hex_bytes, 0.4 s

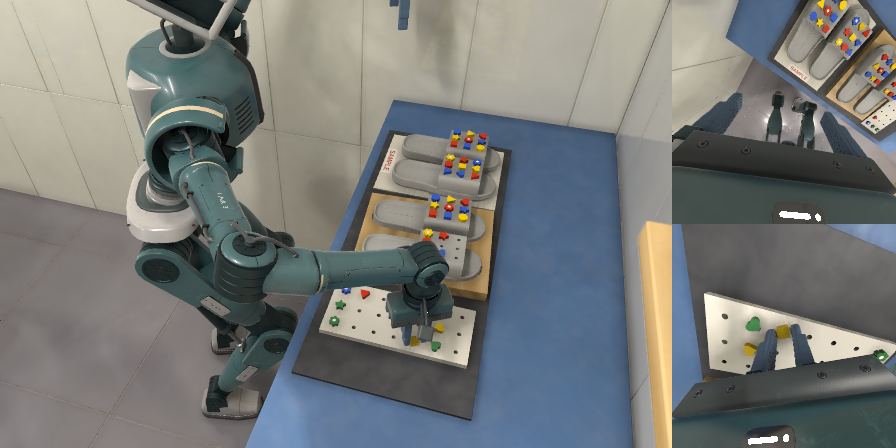R 136 932 640, -1 100 1, -98 -1 -21, 22. L 133 588 1280, 0 100 0, 9 0 -100, 110. Base. Camera 971, -1 70 71, 100 1 0

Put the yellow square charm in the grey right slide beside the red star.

80380482D800800800CCC800800800800800800000800800800
